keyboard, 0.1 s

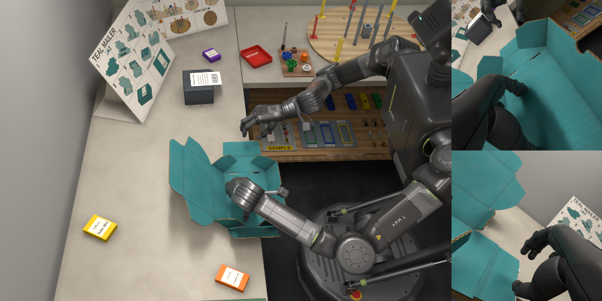R 114 1094 1036, -45 89 -4, -89 -45 -8, 41, tips 15 19 125, 24 75 126, 6 75 125, -10 40 66, -21 39 60. L 80 1147 794, -1 100 2, 11 2 -99, 96, tips 15 8 123, 23 -104 125, 6 -104 125, -10 -41 66, -21 -39 60. Base. Camera 1922, 2 75 66, 100 -2 0

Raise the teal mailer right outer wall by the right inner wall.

R> d9 f5 w3 j4 z10 L> x1
